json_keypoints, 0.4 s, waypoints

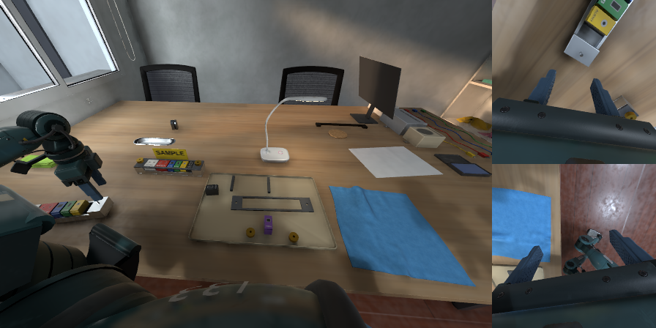R 340 -402 975, 0 0 -100, -81 -59 -1, 110. L 229 577 850, -1 0 -100, 64 77 -1, 58. Base. Head 24 40. Camera 107 35 1228, 70 31 -64, 41 -91 0
{"right": {"points": [339.4, -402.6, 1095.5, 392.3, -363.6, 975.9, 287.4, -440.4, 975.1]}, "left": {"points": [230.1, 577.1, 969.8, 254.2, 606.7, 849.6, 204.5, 546.9, 850.0]}, "base": [0.0, 0.0, 0.000], "head": [0.418, 0.699]}

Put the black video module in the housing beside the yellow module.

{"right": {"points": [339.2, -402.6, 1095.9, 392.4, -363.6, 976.5, 287.6, -440.5, 975.4]}, "left": {"points": [301.7, 471.6, 970.5, 306.3, 509.8, 850.4, 295.5, 432.7, 850.7]}, "head": [0.415, 0.700]}
